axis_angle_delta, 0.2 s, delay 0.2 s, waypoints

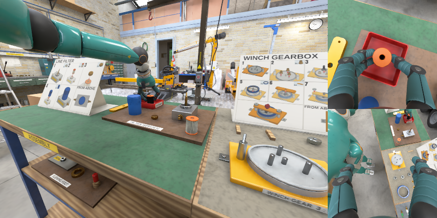R 366 -109 467, -10 62 -78, 99 17 1, 126, tips 0 -75 146, 12 74 147, -12 74 147. L 589 602 57, 44 29 -85, 55 -83 0, 31, tips 0 24 145, 12 -24 146, -12 -24 146. Base. Head 46 17. Camera 173 67 205, 66 69 -30, 72 -70 0

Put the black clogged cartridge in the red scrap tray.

right position: 0.0 0.0 0.0; rotation: -0.41 0.14 -0.90 0.2
left position: 0.0 -0.1 -0.2; gripper: 3.5; thumb: 0.0 0.2 0.0; index: 0.0 -0.2 0.0; middle: 0.0 -0.2 0.0
base: 0.0 0.0 0.0
head: -0.1 -0.1
